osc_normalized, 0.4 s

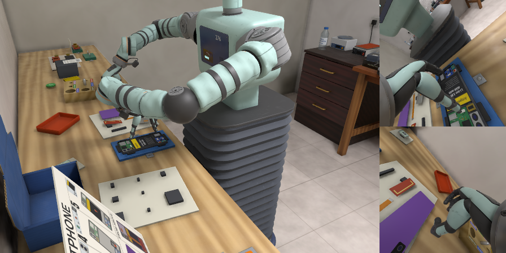R 389 -331 100, -1 0 -100, 100 0 -1, 25, tips 13 13 91, 14 64 92, 5 37 62. L 363 -4 60, 1 -2 -100, 98 19 1, 81, tips 13 10 104, 17 -86 105, 3 -89 106. Base. Camera 625 878 585, -39 -78 -49, -89 45 -1

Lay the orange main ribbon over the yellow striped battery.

[0.000, 0.002, 0.001, 0.000, 0.000, 0.000, 0.39, 0.000, 0.000, 0.000, 0.000, 0.000, 0.000, 0.000, 0.000, 0.000, -0.030, 0.204, 0.076, 0.007, 0.015, 0.785, -0.99, 0.000, 0.000, 0.000, 0.000, 0.000, 0.000, 0.000, 0.000, 0.000, 0.000, 0.000, 0.000]
